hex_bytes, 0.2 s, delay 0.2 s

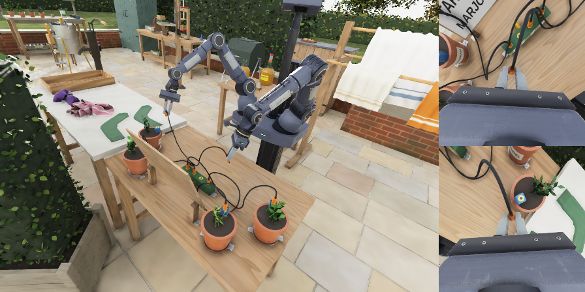R -264 539 1089, -19 91 -37, -98 -20 3, 15. L 91 565 737, -36 92 -15, -1 16 99, 15. Base. Camera 759, 5 57 82, 100 -8 0

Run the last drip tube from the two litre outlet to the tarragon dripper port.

8A989D86581192B916FFA96A85A95981094D71DFF5800800800
